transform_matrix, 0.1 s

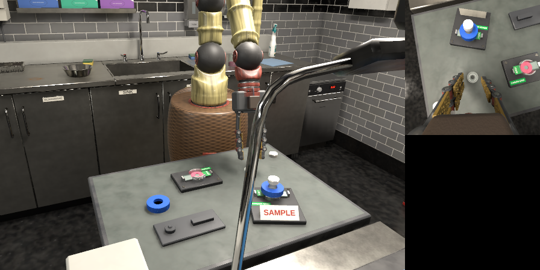R 549 92 61, 32 5 -95, 17 -99 0, 46. Base. Camera 1378 -98 486, -91 5 -41, 4 100 3
matrix: 0.932 0.169 0.322 0.549 0.161 -0.986 0.051 0.092 0.326 0.005 -0.945 0.061; gripper: 0.046
base: 0.000 0.000 0.000

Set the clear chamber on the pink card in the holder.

matrix: 0.931 0.169 0.323 0.556 0.162 -0.986 0.051 0.093 0.327 0.005 -0.945 0.044
